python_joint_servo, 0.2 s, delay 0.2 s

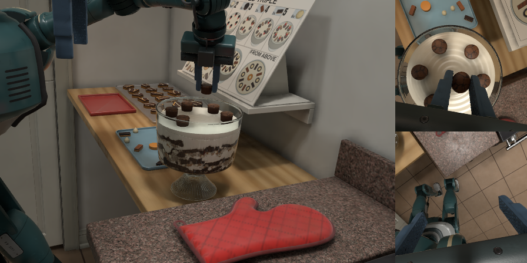R joints 159 61 -110 111 -43 116 -125, 280 -281 394, 0 1 -100, 0 -100 -1, 110. L joints 119 -6 -108 55 -71 106 -50, 517 10 268, 8 37 -93, 97 -24 -1, 25. Torso joints 399. Camera 391 -877 487, 12 93 -35, 99 -10 7
right.servo_j([2.772, 1.059, -1.924, 1.930, -0.757, 2.017, -2.181])
right.gripper.move(0.110)
left.servo_j([2.073, -0.113, -1.892, 0.953, -1.237, 1.843, -0.864])
left.gripper.move(0.025)
torso.move(0.399)

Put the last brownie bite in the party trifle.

right.servo_j([2.771, 1.058, -1.924, 1.930, -0.756, 2.016, -2.180])
left.servo_j([1.963, -0.360, -1.919, 0.601, -1.265, 1.865, -0.896])
